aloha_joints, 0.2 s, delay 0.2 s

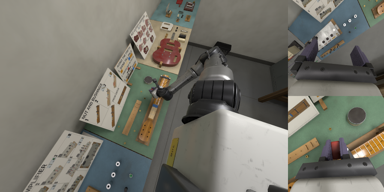R joints -30 67 -33 118 -28 -57 -72, 262 -449 134, 65 -32 -69, -40 -91 4, 21. L joints 38 113 -31 144 -74 63 -9, 293 376 535, 25 -16 -95, -74 -67 -8, 94. Torso joints 693. Base. Head -69 66. Camera 182 -56 889, 15 -39 -91, -93 -36 0
[0.657, 1.975, -0.537, 2.510, -1.291, 1.103, -0.151, 1.00, -0.528, 1.175, -0.573, 2.062, -0.484, -0.995, -1.259, 0.23, 0.693, 0.000, 0.000, 0.000, -1.199, 1.144]

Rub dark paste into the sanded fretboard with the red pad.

[0.657, 1.975, -0.538, 2.510, -1.292, 1.103, -0.150, 1.00, -0.406, 1.150, -0.500, 1.871, -0.250, -0.992, -1.219, 0.00, 0.693, 0.000, 0.000, 0.000, -1.197, 1.144]
